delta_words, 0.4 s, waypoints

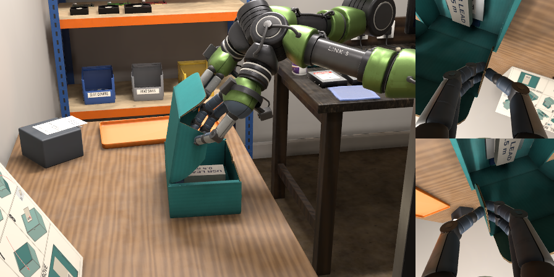R -46 425 1243, -64 73 -25, 10 -25 -96, 0, tips 0 -7 144, 12 6 145, -12 8 146. L -22 426 1043, -68 73 8, 15 25 -96, 0, tips 0 7 144, 12 -5 146, -12 -9 147. Base. Camera 596, -1 38 92, 100 2 0

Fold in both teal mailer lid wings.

R right 30 down 25 away 5 tipnear 3 ccw 1 tipleft 21t500518490i500487494m500482491 L right 30 down 30 away 5 tipnear 3 cw 1 tipleft 21t500481490i500516493m500516493 B499500500
